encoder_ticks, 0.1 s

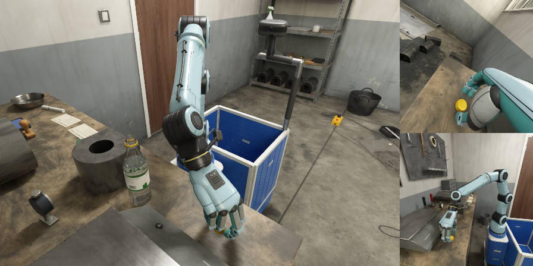R joints -36 -8 27 94 37 44 -66, 658 421 32, 0 0 -100, 18 98 0, 47, tips 18 23 148, 28 89 149, 7 88 149, -12 48 78, -25 47 71. Camera 993 611 532, -67 -52 -53, -62 78 1
1635,1963,2354,3123,2468,2547,1301,47,18,23,148,28,89,149,7,88,149,-12,48,78,-25,47,71

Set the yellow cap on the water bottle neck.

1635,1962,2365,3130,2480,2531,1285,37,18,24,148,28,87,149,7,87,149,-12,48,79,-24,47,71
